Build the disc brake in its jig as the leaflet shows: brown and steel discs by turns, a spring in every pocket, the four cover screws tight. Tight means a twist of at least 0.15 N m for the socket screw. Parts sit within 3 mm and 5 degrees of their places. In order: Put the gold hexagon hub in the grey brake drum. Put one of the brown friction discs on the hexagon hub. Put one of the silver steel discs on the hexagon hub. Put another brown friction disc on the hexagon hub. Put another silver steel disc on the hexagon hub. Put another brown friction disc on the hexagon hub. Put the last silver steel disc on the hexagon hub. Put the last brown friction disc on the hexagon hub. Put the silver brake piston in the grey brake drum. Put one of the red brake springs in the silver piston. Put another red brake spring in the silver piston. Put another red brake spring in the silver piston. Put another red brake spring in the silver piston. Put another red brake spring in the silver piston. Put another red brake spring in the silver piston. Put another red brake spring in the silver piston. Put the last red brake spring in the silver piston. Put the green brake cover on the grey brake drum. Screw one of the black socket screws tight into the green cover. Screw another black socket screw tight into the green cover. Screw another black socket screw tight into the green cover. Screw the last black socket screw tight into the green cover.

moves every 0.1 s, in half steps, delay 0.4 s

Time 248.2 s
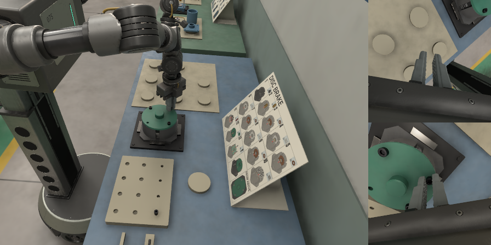C544 R499670446500600500579500562011e479568397 L492648508498590456425470441012e466575592

R500502500500630500500
R500502500501628498500e502516494
R500502500501630498500e500502500
R500502500500628500500e500494497
R500502500500630500500e500500500
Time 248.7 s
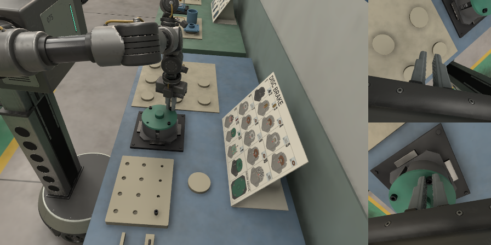C544 R499670446500600499590500456011e480575394 L492648508498590456425469441012e466576592

R500502500500630500500e500498500
R500502500500628500500e501504496
R500502500500630500500e500500500
R500502500500630500500e501506496
R500502500500628500500e500500500
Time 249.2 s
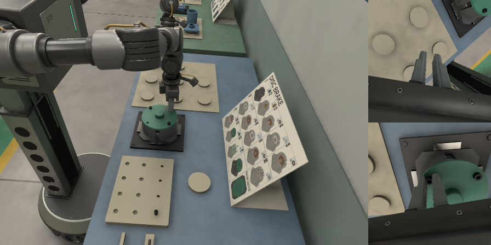C544 R499670446500600500500500400011e480577393 L492648508498590456425470441012e466575592

R500502500500628500500e501504496
R500502500501630498500e500498497
R500502500501628498500e500502500
R500502500500628500500e500498500
R498502499502630501500e500502500
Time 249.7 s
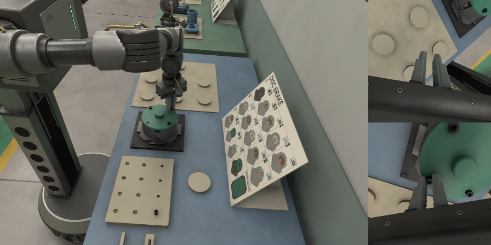C544 R499670446500600500410500456011e480577393 L492648508498590456425470441012e466575592

R498502499500628500500e500498497
R498502499500622500510
R498502499500580500508
R500502500502534501500
R500500500
